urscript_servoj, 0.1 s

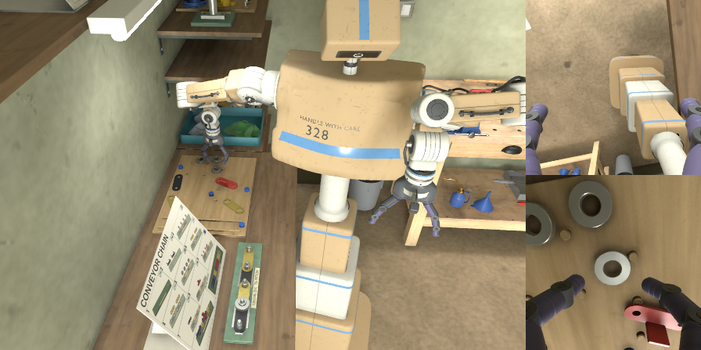R joints -27 69 -124 75 59 -11 2, -222 -549 71, 0 0 -100, -3 100 0, 56, tips 0 -36 146, 0 36 146. L joints 126 26 -104 107 -83 32 -101, 356 200 444, 0 0 -100, 0 -100 0, 126, tips 0 75 146, 0 -74 147. Torso joints 713. Base. Camera 1121 74 1160, -75 -23 -63, -28 96 0
servoj([-0.4777, 1.2028, -2.1582, 1.3094, 1.0312, -0.1964, 0.0291]) # right
rq_move(142) # right
set_thumb([0.000, -0.036, 0.146]) # right
set_index([0.000, 0.036, 0.146]) # right
servoj([2.2071, 0.4462, -1.8122, 1.8605, -1.4535, 0.5589, -1.7643]) # left
rq_move(0) # left
set_thumb([0.000, 0.075, 0.146]) # left
set_index([0.000, -0.074, 0.147]) # left
set_torso([0.713])
set_base([0.000, 0.000, 0.0000])

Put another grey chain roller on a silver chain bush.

servoj([-0.4770, 1.1938, -2.1538, 1.2928, 1.0231, -0.1948, 0.0388]) # right
rq_move(140) # right
set_thumb([0.000, -0.037, 0.146]) # right
set_index([0.000, 0.036, 0.147]) # right
set_base([0.000, 0.000, 0.0002])
